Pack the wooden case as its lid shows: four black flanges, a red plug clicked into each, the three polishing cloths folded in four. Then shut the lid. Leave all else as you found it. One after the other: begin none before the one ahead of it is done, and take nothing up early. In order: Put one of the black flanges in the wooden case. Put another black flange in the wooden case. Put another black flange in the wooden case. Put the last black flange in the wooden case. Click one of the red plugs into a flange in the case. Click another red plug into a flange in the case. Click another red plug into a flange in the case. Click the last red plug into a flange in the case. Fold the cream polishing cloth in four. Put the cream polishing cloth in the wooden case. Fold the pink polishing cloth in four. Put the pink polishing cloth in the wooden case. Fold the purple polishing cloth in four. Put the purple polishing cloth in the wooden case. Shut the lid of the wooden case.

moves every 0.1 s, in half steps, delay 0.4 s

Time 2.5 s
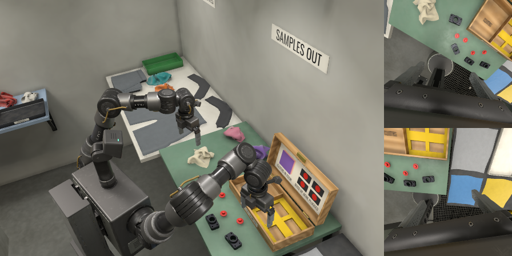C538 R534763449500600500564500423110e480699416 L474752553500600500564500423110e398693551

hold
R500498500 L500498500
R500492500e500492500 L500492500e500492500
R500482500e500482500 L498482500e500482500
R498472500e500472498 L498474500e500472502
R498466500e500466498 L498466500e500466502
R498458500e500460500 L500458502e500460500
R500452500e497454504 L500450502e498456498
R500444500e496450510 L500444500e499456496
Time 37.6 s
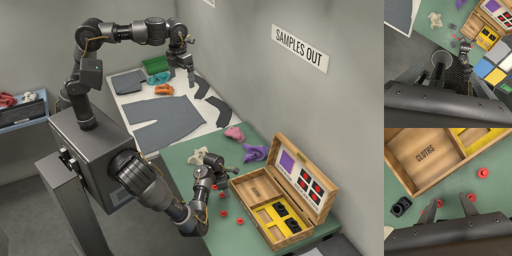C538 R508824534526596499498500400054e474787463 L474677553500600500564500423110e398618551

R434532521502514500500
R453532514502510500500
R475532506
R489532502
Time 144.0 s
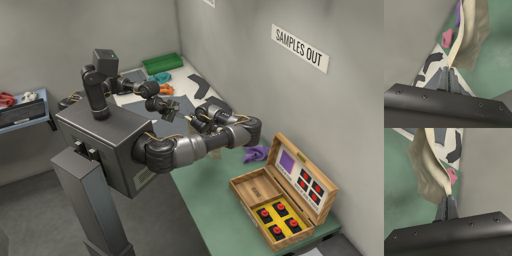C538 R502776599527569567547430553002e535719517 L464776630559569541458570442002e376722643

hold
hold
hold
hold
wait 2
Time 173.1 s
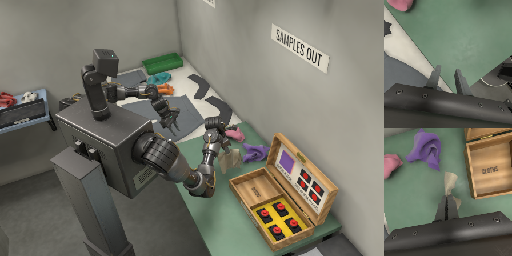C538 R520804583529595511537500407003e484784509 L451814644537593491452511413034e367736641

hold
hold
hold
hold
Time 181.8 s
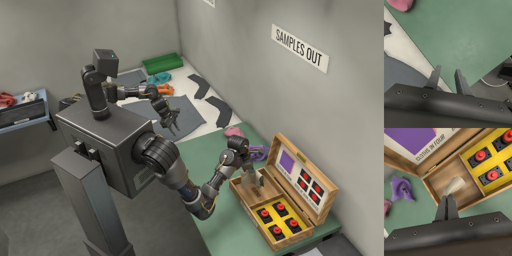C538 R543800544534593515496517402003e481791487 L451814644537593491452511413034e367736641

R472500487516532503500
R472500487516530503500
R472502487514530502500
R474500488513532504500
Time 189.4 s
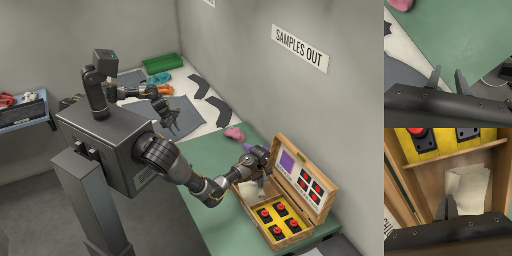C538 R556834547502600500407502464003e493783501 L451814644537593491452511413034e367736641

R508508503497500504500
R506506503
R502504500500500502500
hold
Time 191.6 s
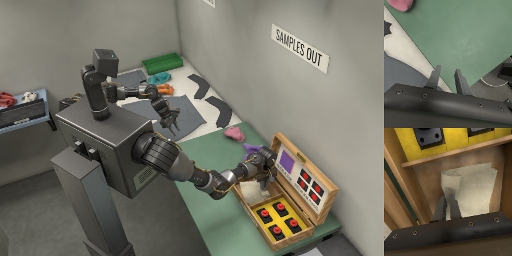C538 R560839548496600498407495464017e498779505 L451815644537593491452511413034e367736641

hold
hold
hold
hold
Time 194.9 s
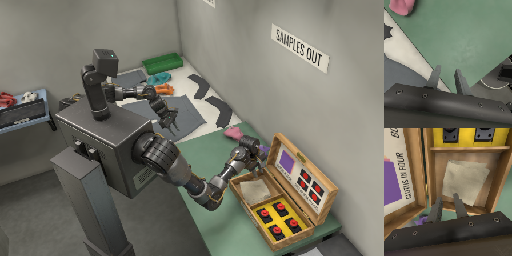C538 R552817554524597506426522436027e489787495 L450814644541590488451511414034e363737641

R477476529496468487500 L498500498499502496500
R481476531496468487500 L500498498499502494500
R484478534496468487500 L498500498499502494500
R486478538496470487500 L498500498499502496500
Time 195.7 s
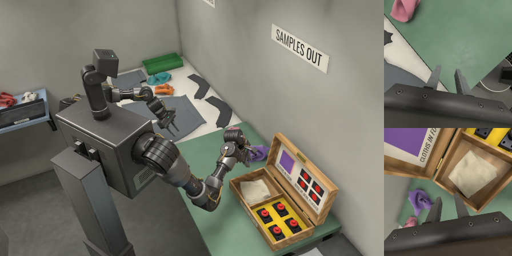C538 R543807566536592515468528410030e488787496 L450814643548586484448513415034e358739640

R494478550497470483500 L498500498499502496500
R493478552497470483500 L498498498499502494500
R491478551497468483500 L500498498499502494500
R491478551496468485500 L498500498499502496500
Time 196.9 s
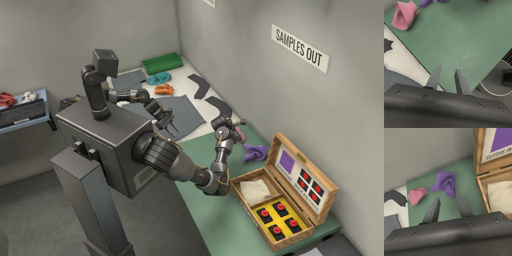C538 R537793597549579537539518410039e501777507 L449814641555581479445516418034e354741640

R491476553496468485505e526464527 L498498498499502494500
R493474556496468485500 L498500498499504496500
R494470562498470486500 L499500496499504496505
R497466568504474488500 L499500496499504494500
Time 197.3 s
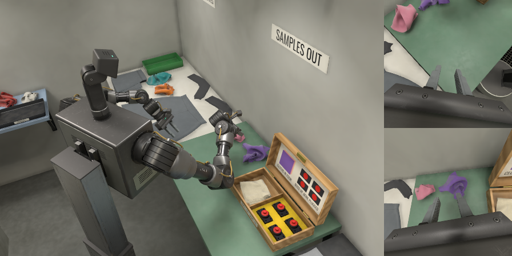C538 R536788607548575546560510421040e505771512 L449814641557579478444517419034e352741639

R502460575510478491500 L497500495499504492506
R503454582511480494500 L497500495498504489500
R504452586511480494500 L497498493498504489504
R506450588511482494500 L497500493497504491500
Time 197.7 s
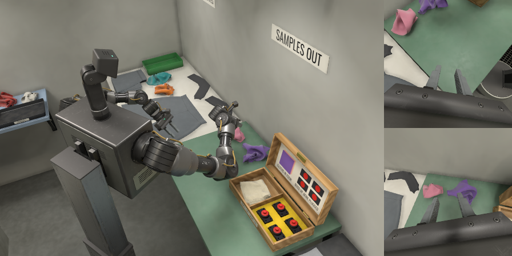C538 R534783620545570555576501435044e511762518 L449814640559577476443519420039e351742639

R506452584511482494500 L497500493497504491503
R504458572511484494500 L497500495499502494500
R505468554509488495500 L497500495499502494500
R502476537507492497500
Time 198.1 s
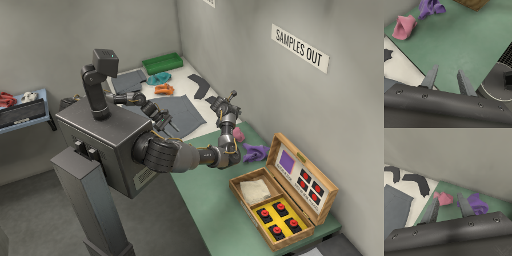C538 R535774637540564565585501447044e513751528 L448814639564572473442522421046e348744638

R502486523504494499500
R500494510
hold
hold
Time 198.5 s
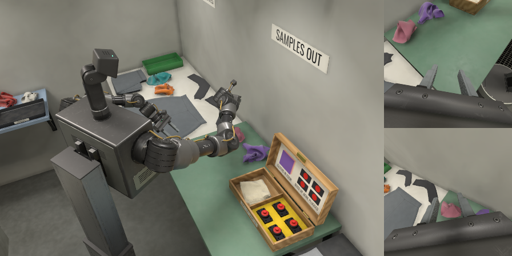C538 R536766651536558573590500456044e512743535 L448814638567569471442523422049e346745638

hold
R500502500 L500498498
R500506500e504500501 Le497498504
R500510500e504506501 L500498500
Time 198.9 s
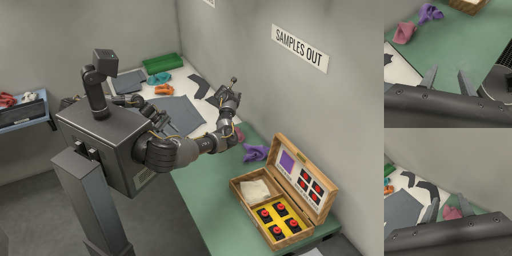C538 R536765653534557575591501458044e511742536 L448814638567569471442524422049e346745638

R500514500e502514500 Le493506505
R500518500e500520500 Le493510503
R500522500e500524500 L500498500e493514505
R500526500e500528500 Le493514505
R500530500e500532500 Le493516507
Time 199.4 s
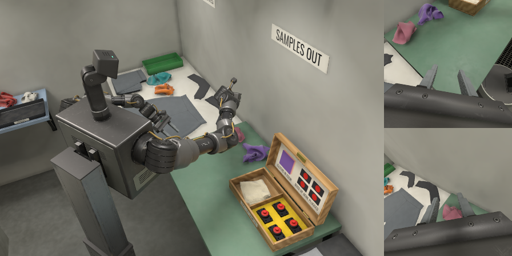C538 R536767653534557574591501458044e512743536 L447814638567569471442524422049e346745638

R500534500e500534500 Le493518507
R500536500e500538500 Le493520507
R500538498e500540500 Le493522507
R498542498e500542500 Le493522507
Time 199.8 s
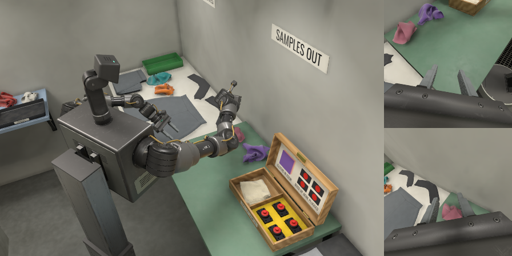C538 R536772653534557575591501458044e512749536 L447814638567569471442524422049e344748640

R500544500e500542500 Le493522507
R500546500e500544500 L500498500e493522507
R500546500e500544500 Le495524507
R500546500e498546500 Le495522507
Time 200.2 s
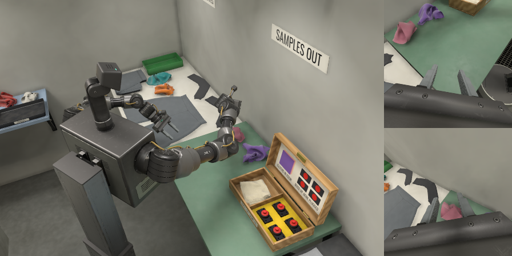C538 R536781653534557575591501458044e512757536 L447814638567569471442524422049e343753641

R500546500e498546500 Le495522507
R498546500e500546500 Le495522507
R500546498e500546500 Le495524505
R500546498e500544500 Le497524506
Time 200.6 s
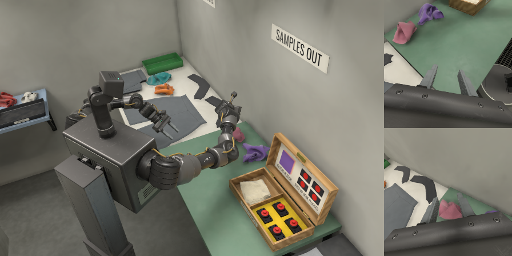C538 R536789653534557575591501458044e512766536 L447814638567569471442524422049e342757642

R500544500e500542500 Le497522506
R500542500e500542500 Le497522506
R500538500e500542502 Le497522506
R498536500e500542502 Le499522506
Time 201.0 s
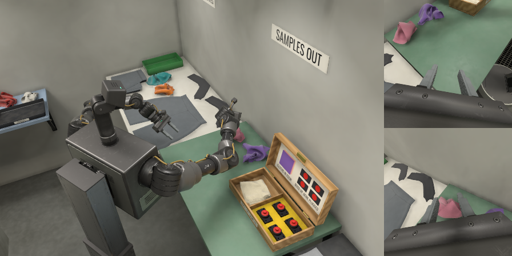C538 R536799653534557575591501458044e511776536 L447814638567569471442524422049e341762644

R500532500e502538502 Le499522504
R500530500e502534500 Le499520504
R500524498e500526500 L500500500e500514502
R500522498e500522500 Le500512502
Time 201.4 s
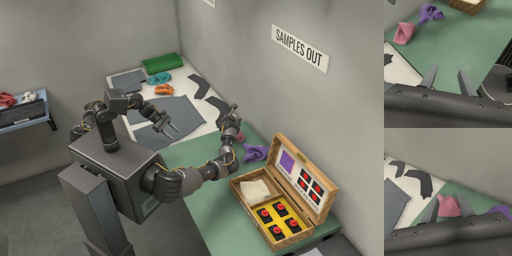C538 R536808653534557575591501458044e512785536 L447814638567569471442524422049e341767645

R500518500e500518500 L500502498e500510502
R500516500e500514500
R500508500e500508500
hold
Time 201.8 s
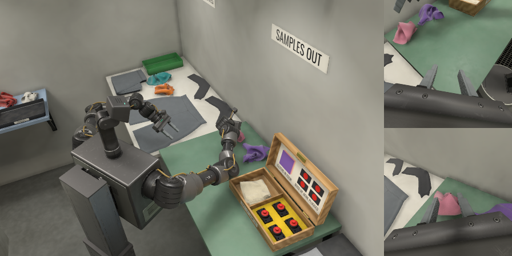C538 R536813653534557575591501458044e512790536 L447814638567569471442524422049e341770646

hold
hold
R500502500
hold
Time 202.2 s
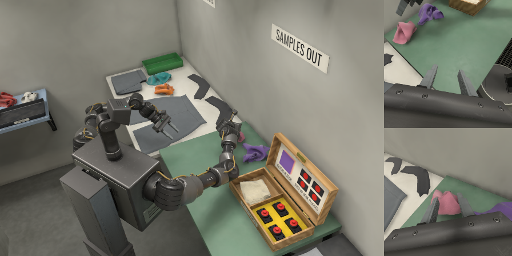C538 R536816653534557575591501458044e512793536 L447814638567569471442524422049e341771646

hold
R500502500502502502500
R500506502503502505500
R502514502507504509500
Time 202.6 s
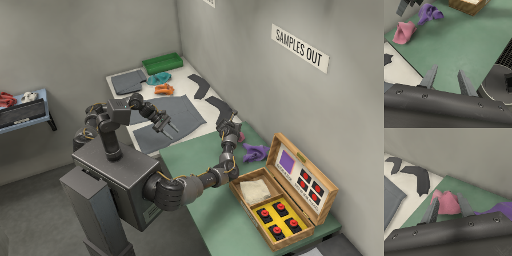C538 R536816653534557575591501458044e512793536 L447814638567569471442524422049e341771646

R503522505512506514503
R505530507515508519500
R507532509518508523503
R506534511520510524500
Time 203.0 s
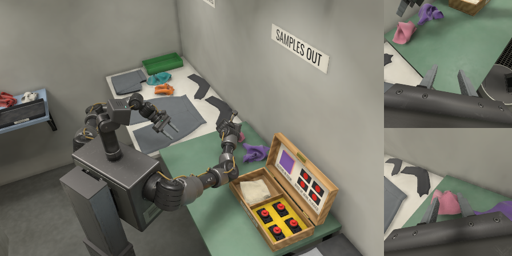C538 R537818653534556575590505456044e511794536 L447814638567569471442524422049e341771646

R508532515519510521500
R507528519510506514500
R509520522
R507514521
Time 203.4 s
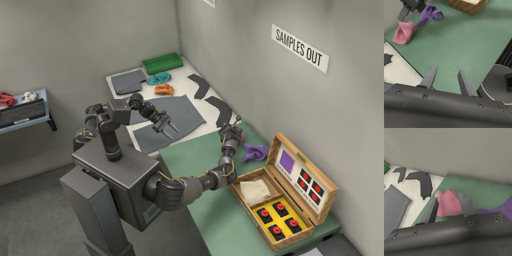C538 R538824655530552580585524453048e508798535 L447814638567569471442524422049e341771646

R505512519
R504506513
R503504507
hold
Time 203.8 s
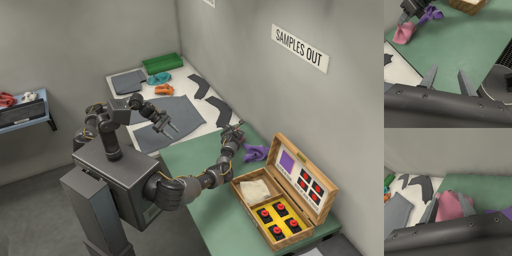C538 R539829660529550582582531452048e505796540 L447814638567569471442524422049e341771646

hold
hold
R500502500500500500494
R500502502500500500487
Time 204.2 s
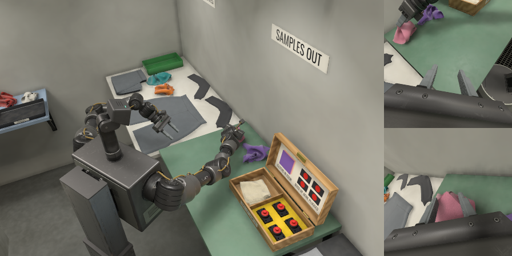C538 R540830661529550582582531452048e503793543 L447814638567569471442524422049e341771646

hold
R502500502
hold
R500500500
hold
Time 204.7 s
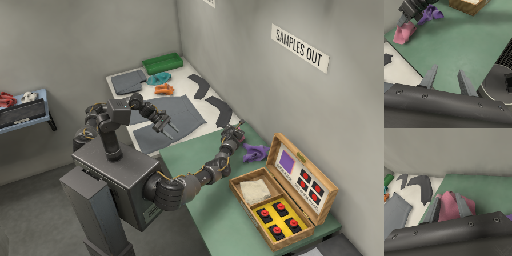C538 R540830662529550582582531452035e502793543 L447814638567569471442524422049e341771646

R500500500502500500490
R500500500502500500490
R500502500500500500490
R500500500500500500503
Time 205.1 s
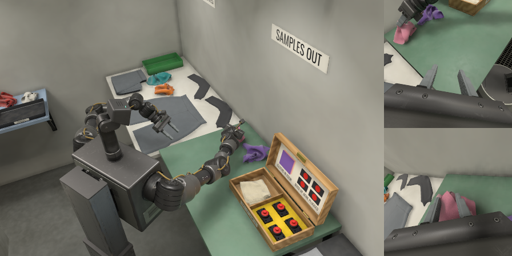C538 R540830662529550582582531452035e502793543 L447814638567569471442524422049e341771646

hold
hold
R500500500500500500490
R500500500500500500490
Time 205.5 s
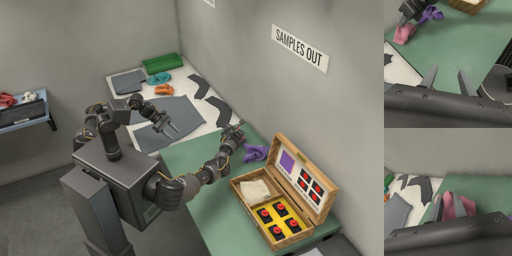C538 R540830662529550582582531452025e502793544 L447814638567569471442524422049e341771646

R500500500500500500496
R500500498500500500503
R500500498500500500490
R500500500500500500490
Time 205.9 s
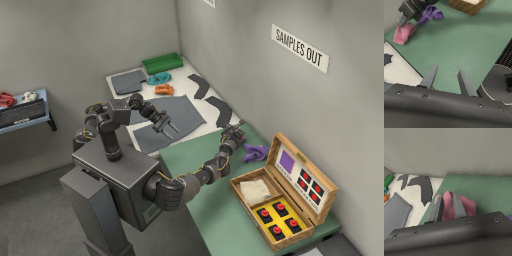C538 R540830662529550582582532452018e502793544 L447814638567569471442524422049e341771646

R500498500500500500490
R500498500
hold
hold
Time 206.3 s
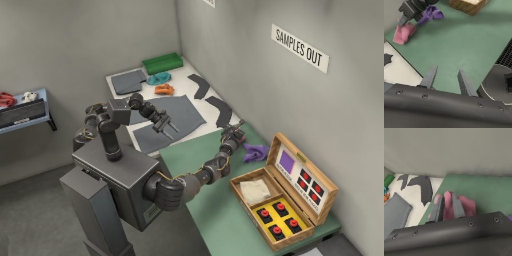C538 R540831662529550582582532452013e502793543 L447814638567569471442524422049e341771646

R500500500500500500496
hold
hold
hold
R500500500500500500495
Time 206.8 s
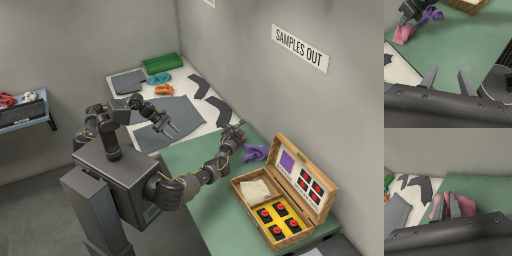C538 R540830662529550582582531452011e502793544 L447814638567569471442524422049e341771646

hold
hold
hold
hold
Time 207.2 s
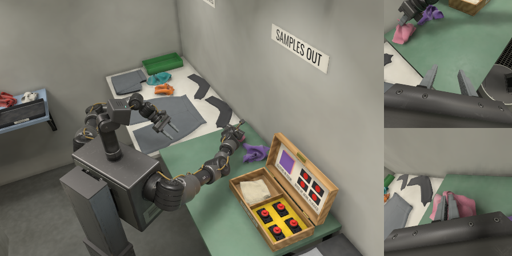C538 R540831662529550582582531452003e502793544 L447814638567569471442524422049e341771646

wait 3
L500500500
R500496498
R500492498
R500488500e502486500 Le498496498
R498484500e500478502 Le498492498
R498480500e500476502 L500500500500500498500e498490498
R498478500e500478502 Le498490498
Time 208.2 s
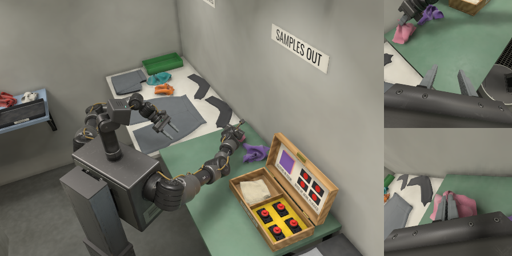C538 R540830662529550582582531452003e502793543 L447814638567569471442524422049e341771646

R500472500e500472502 Le498486498
R500468500e500468502 L500502500e501484496
R500466500e500466500 Le501482496
R500462500e500462500 Le501482496
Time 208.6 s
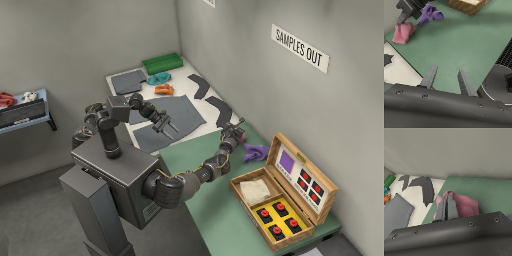C538 R540826662529550582582531452003e503788543 L447814638567568471442524422049e341769645

R500458500e500458500 Le501480494
R500456498e500456500 Le503478494
R500456498e500456500 Le503478494
R500456498e500456500 Le503476494
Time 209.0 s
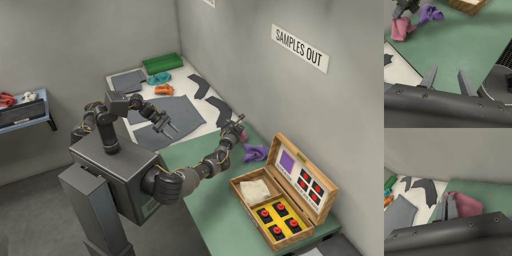C538 R540819662529550582582531452003e503781544 L448815638567568471442524422049e341765644

R500454500e500454500 Le505476495
R500452500e500454500 Le505476493
R500452500e500454500 Le505478493
R500452500e500456500 Le505476493
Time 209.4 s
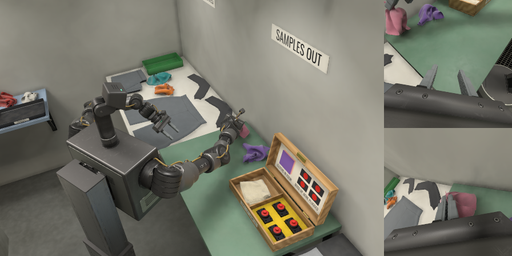C538 R540809662529550582582531452003e503772543 L447815638567568471442524422049e341761643

R500454500e500456500 Le505478493
R498454500e500456500 Le507476493
R500454500e500454500 Le507476493
R500458498e500456500 Le507476493
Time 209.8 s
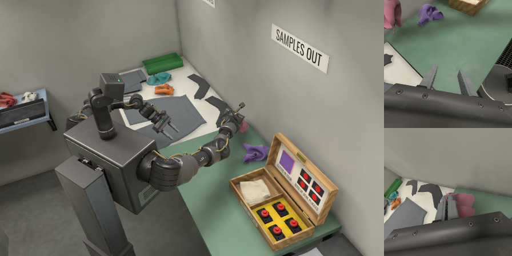C538 R540800662529550582582531452003e503763543 L448815638567568471442524422049e342756642

R500460498e498456502 L500498500e508476491
R500464500e498460502 Le507478493
R500466500e500464502 Le507482493
R500470500e500470500 Le507484495
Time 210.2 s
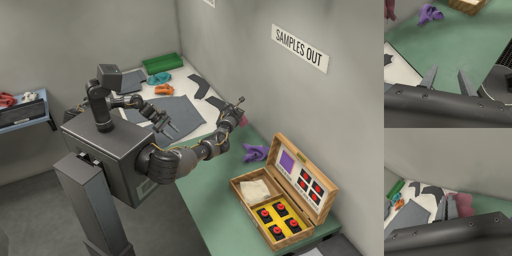C538 R540791662529550582582531452003e503753543 L448815638567568471442524422049e344751640

R500472500e500474500 Le507486495
R500478500e500478500 Le505488497
R500482498e500482500 Le505490497
R500484498e502488500
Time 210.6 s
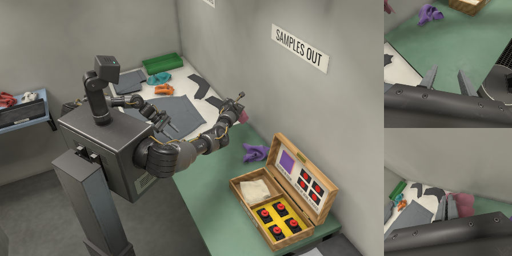C538 R540784662529550582582531452003e502746544 L448814638567568471442524422049e345747639

R500488500e500490500 L500496500
hold
L500498500
hold
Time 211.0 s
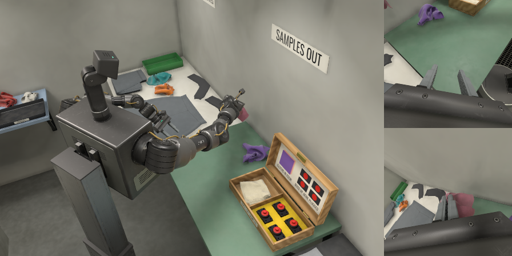C538 R540780662529550582582531452003e502742543 L448814638567568471442524422049e346745638

hold
hold
hold
hold
